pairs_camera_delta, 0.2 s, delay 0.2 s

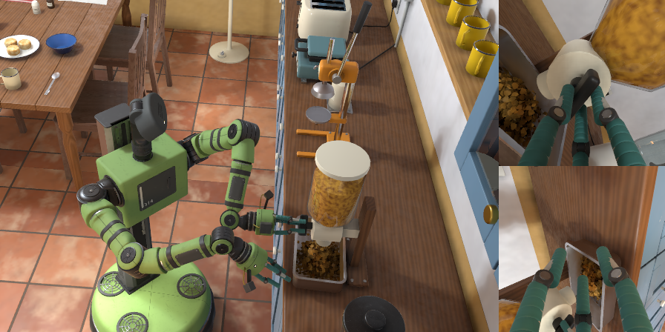R 97 333 1623, 75 54 38, -62 77 14, 41. L 166 190 1742, 100 8 0, 6 -73 -68, 22. Camera 1501, 6 -73 -69

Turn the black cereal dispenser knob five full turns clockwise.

R: position x=+0 y=+1 z=+0 | L: position x=+0 y=+1 z=-1 rotation rx=-0.4 ry=+0.1 rz=-0.1 grip=+51
